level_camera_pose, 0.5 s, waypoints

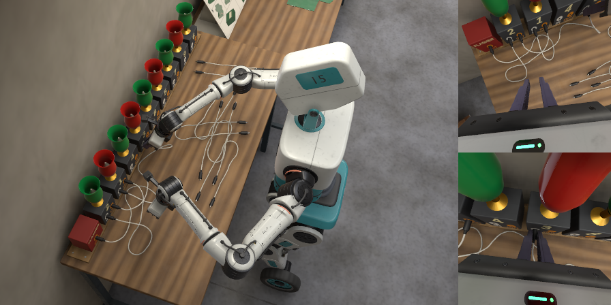R -272 1744 1030, -45 88 15, 33 0 95, 13. L -193 1627 696, -23 96 14, 51 0 86, 26. Base. Camera 1804, 3 87 50, 100 -3 0
R432936508455588515533500595013 L452907424477596514551500586026 B500500500

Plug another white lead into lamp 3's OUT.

R437932505454588512526500597027
